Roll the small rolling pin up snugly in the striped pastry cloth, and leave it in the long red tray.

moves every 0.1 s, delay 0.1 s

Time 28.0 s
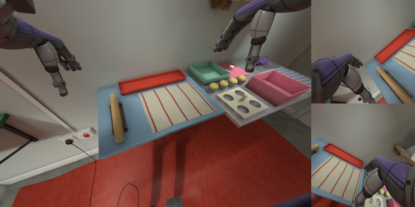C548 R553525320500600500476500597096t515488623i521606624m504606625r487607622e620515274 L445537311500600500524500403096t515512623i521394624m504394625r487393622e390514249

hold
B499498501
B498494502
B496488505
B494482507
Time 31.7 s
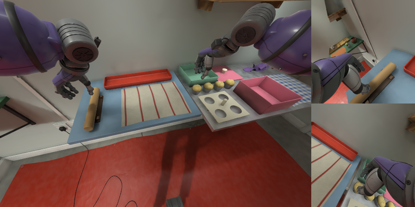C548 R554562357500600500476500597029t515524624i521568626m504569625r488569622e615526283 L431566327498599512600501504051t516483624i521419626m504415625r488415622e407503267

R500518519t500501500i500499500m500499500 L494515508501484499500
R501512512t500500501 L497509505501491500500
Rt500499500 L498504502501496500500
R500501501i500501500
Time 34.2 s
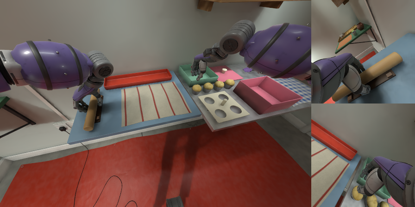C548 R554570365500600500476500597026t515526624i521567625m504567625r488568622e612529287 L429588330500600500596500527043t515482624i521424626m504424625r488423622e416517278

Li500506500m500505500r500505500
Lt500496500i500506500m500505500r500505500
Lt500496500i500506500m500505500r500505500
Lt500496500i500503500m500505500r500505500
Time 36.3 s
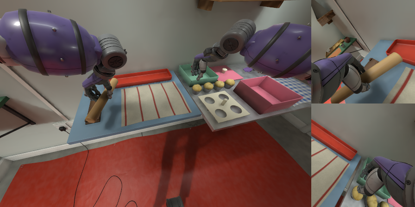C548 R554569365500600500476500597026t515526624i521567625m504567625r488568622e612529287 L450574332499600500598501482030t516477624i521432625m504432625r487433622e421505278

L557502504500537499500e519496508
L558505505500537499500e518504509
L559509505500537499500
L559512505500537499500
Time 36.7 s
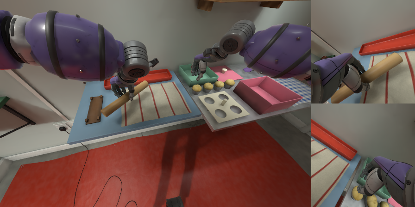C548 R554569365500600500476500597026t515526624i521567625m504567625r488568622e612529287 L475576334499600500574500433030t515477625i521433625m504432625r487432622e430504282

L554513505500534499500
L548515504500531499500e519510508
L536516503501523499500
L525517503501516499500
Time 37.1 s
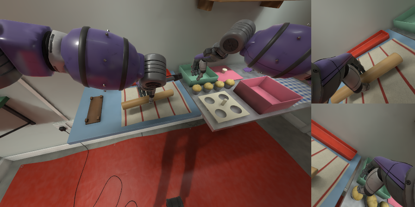C548 R554569365500600500476500597026t515526624i521567625m504567625r488568622e612529287 L497582336499600500534500406030t515477625i521433625m504432625r487432622e438509286

L512516502500508499500
L504514501
L500509501
L500505500
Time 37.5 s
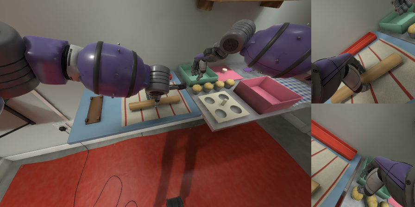C548 R554569365500600500476500597026t515526624i521567625m504567625r488568622e612529287 L502588337500600500524500403030t515477625i521433625m504432625r487432622e441513288

hold
L500500500500500500500
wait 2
L499501500t499492498i500505499m500502499r500501500
Lt500499500i500501500m500501500r500501500
Lt500501500i500499500m500499500r500499500
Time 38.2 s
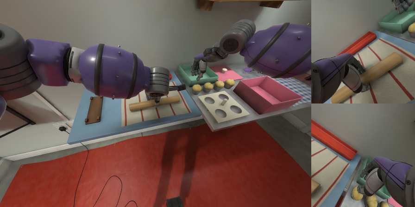C548 R554569365500600500476500597026t515526624i521567625m504567625r488568622e612529287 L502589337500600500524500403031t515478625i521432626m504432625r487432622e441514288

Lt500501500i500498500m500498500r500498500
Lt500502500i500498500m500497500r500497500
Lt500502500i500497500m500497500r500496500
Lt500506500i500492500m500493500r500491500
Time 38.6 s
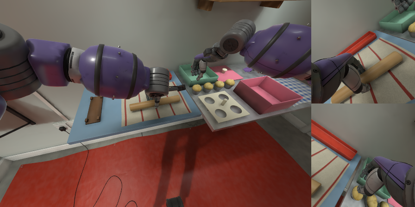C548 R554569365500600500476500597026t515526624i521567625m504567625r488568622e612529287 L502589337500600500524500403035t515480625i521430626m504429625r487430622e441514288

Lt500504500r500493500
hold
hold
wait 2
L501497500
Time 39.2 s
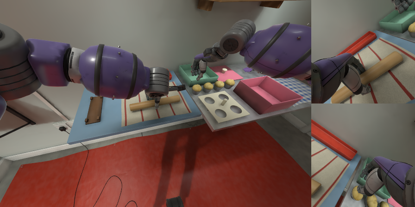C548 R554569365500600500476500597026t515526624i521567625m504567625r488568622e612529287 L502589337500600500524500403046t515484625i521422626m504423625r487422622e441514288

L501493500
L500487499e500489499
L498480498
R499500498 L493478495t500492500i500506500m500505500r500506500
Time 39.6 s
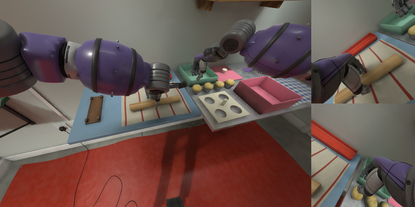C548 R554569365500600500476500597026t515526624i521567625m504567625r488568622e612529287 L502585337500600500524500403046t515484625i521422626m504423625r487422622e441512288

R498501496 L486482490
R495503489 L479490484t500493500i500506500m500505500r500506500
R491506478 L472496478t500495500i500506500m500505500r500505500e472491488
R487508469 L468499475t500499500i500502500m500501500e468492485
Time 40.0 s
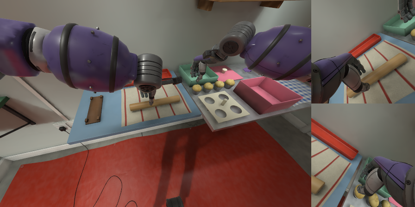C548 R552570361500600500476500597026t515526624i521567625m504567625r488568622e612529286 L495579331500600500524500403032t515476625i521429626m504429625r487429622e434507285

R485510463 L466500473t500494499i500504499m500501500e467494483
R484510461 L467500473t500499500i500502500m500502500e469497482
R484510460 L468500474t500496499i500504500m500502500e469497480
R484512461 L471504477t499501500i501500500m500502500e472500481
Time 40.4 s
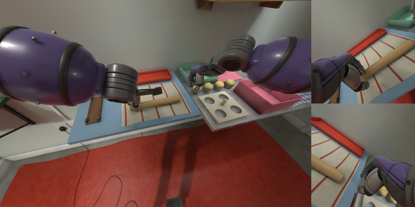C548 R546574345500600501476499597026t515526624i521567625m504567625r488568622e616529281 L481579320500600501524501403025t516473624i521433625m504431625r487432622e420504277

R486513464 L476508482i500499500
R489517472 L485514488
R492523482 L493520494t500501500
R496525491 L498521499
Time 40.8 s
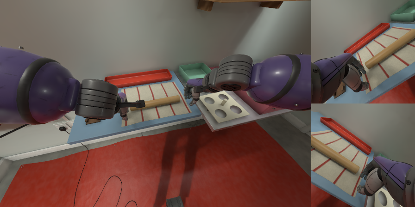C548 R541581331500600500476499597026t515526624i521567625m504567625r488568622e617531279 L472583313500600500524500403025t515473624i521433626m504432625r487432622e410506271

R499522497 L499518501
R500517500500499500500 L500514500
R500511501 L500508500
R500506500 L500504500e504499502
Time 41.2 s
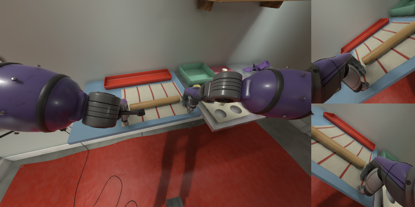C548 R540590330500600500475500597026t515526624i521567625m504567625r488568622e617534279 L472590313500600500524500403026t515473624i521433626m504432625r487432622e410512272

Re499498501 Le503497501
hold
hold
hold
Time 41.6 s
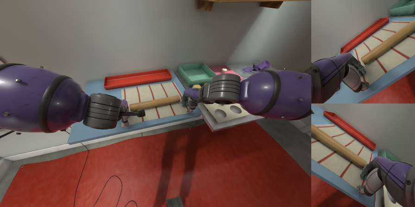C548 R540591330500600500475500597026t515526624i521567625m504567625r488568622e617534279 L472591313500600500524500403026t515473624i521433626m504432625r487432622e410511273

hold
L500500500
R500501500 L500501500
R500502500 L500502500
R500503500 L500503500
R500503500 L500503500
R500503500 L500503500
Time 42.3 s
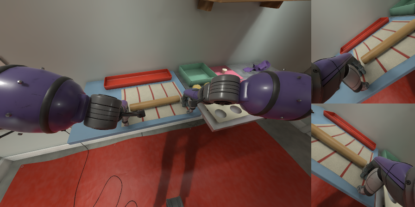C548 R540591330500600500475500597026t515526624i521567625m504567625r488568622e617534279 L472592313500600500524500403026t515473624i521433626m504432625r487432622e410512273

R500504500t500502500i500497500m500497500r500497500 Lt500498500i500503500m500502500r500504500
Rt500504500i500495500m500495500r500495500 Lt500495500i500505500m500505500r500506500
Rr500495500 Li500505500r500506500
Rt500503500i500495500m500495500r500495500 Lt500496500i500506500m500505500r500506500
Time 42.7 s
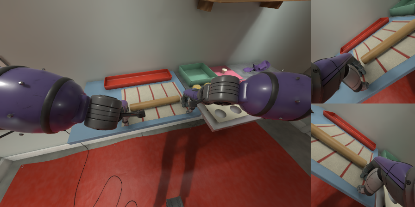C548 R540592330500600501475499597021t515528624i521565625m504564625r488565622e617534279 L472592313500600501524501403022t515472624i521435626m504435625r487435622e410512273

Rt500503500i500495500m500495500r500495500 Lt500496500i500505500m500505500r500506500
Rt500503500i500495500m500495500r500495500 Lt500496500i500506500m500505500r500506500
R501503499t500503500i500495500m500495500r500494500 Lt500496500i500506500m500505500r500506500
Rt500503500i500495500m500495500r500494500 Lt500496500i500506500m500505500r500506499
